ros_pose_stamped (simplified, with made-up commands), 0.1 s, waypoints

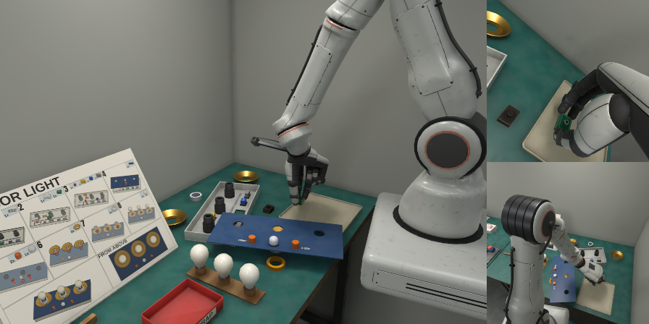R 420 -219 69, 0 -1 -100, -7 -100 1, 27, tips 21 40 176, 34 88 178, 8 89 178, -14 60 80, -31 59 72. Base. Camera 151 775 594, 39 -84 -37, -91 -41 -1
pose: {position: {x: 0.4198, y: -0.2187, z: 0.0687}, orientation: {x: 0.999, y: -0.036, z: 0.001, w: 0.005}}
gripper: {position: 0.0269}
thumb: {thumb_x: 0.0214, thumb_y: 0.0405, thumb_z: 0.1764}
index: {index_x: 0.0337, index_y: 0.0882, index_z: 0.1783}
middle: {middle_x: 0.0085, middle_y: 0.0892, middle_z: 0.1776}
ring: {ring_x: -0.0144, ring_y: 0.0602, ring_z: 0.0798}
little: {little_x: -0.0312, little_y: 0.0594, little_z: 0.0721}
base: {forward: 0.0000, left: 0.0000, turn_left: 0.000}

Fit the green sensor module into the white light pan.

pose: {position: {x: 0.4863, y: -0.1874, z: 0.0694}, orientation: {x: 1.000, y: 0.029, z: 0.003, w: 0.003}}
gripper: {position: 0.0123}
thumb: {thumb_x: 0.0224, thumb_y: 0.0550, thumb_z: 0.1731}
index: {index_x: 0.0327, index_y: 0.0820, index_z: 0.1761}
middle: {middle_x: 0.0088, middle_y: 0.0832, middle_z: 0.1755}
ring: {ring_x: -0.0147, ring_y: 0.0606, ring_z: 0.0796}
little: {little_x: -0.0306, little_y: 0.0594, little_z: 0.0719}
base: {forward: -0.0001, left: 0.0002, turn_left: 0.000}
